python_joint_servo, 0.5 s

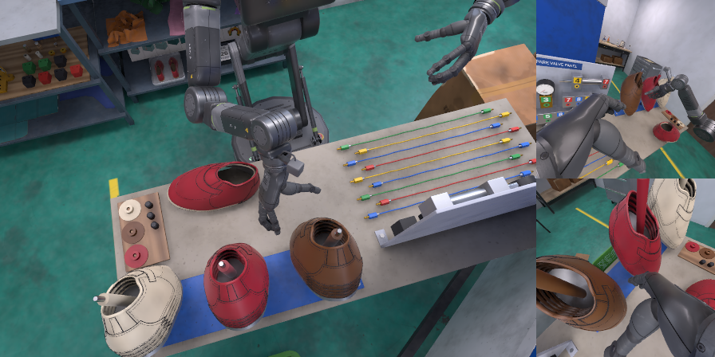R joints 49 18 -25 90 17 -100 108, 613 -192 246, 41 51 -76, 32 -86 -40, 96, tips 15 -22 118, 21 115 120, 4 117 119, -13 117 116, -28 114 95. L joints 32 81 -26 116 130 -45 18, 392 217 378, -19 -83 -53, -96 26 -7, 96, tips 16 12 123, 21 -102 125, 3 -106 126, -13 -107 122, -27 -102 104. Torso joints 339. Base. Camera 808 -312 993, -37 10 -92, 33 94 -2
right.servo_j([0.849, 0.319, -0.431, 1.574, 0.300, -1.746, 1.885])
right.gripper.move(0.096)
right.move_thumb(0.015, -0.022, 0.118)
right.move_index(0.021, 0.115, 0.120)
right.move_middle(0.004, 0.117, 0.119)
right.move_ring(-0.013, 0.117, 0.116)
right.move_little(-0.028, 0.114, 0.095)
left.servo_j([0.566, 1.408, -0.451, 2.026, 2.270, -0.777, 0.305])
left.gripper.move(0.096)
left.move_thumb(0.016, 0.012, 0.123)
left.move_index(0.021, -0.102, 0.125)
left.move_middle(0.003, -0.106, 0.126)
left.move_ring(-0.013, -0.107, 0.122)
left.move_little(-0.027, -0.102, 0.104)
torso.move(0.339)
base.move(0.000, 0.000, 0.000)

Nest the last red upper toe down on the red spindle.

right.servo_j([0.297, 0.702, -0.103, 1.942, 0.847, -1.406, 1.146])
right.move_thumb(0.016, -0.023, 0.117)
right.move_index(0.021, 0.118, 0.117)
left.servo_j([0.564, 1.409, -0.449, 2.023, 2.274, -0.779, 0.302])
left.move_thumb(0.015, 0.012, 0.123)
left.move_index(0.021, -0.105, 0.125)
left.move_ring(-0.013, -0.106, 0.122)
left.move_little(-0.028, -0.104, 0.102)
